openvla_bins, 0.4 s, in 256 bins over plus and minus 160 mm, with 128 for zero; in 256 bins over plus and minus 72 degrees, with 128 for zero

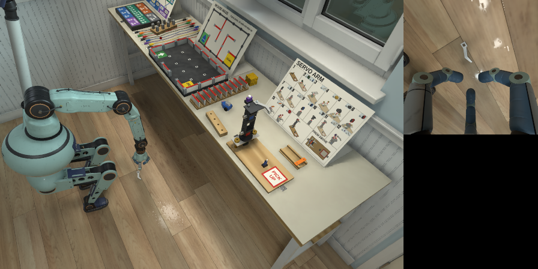R -426 216 1919, -15 70 70, 88 41 -22, 31, tips 0 -24 133, 21 12 132, -20 12 133. Base. Camera 1734, 2 -66 -75

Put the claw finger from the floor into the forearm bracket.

112 164 159 129 129 127 56 128 128 128 128 128 128 128 128 128 128 128 128
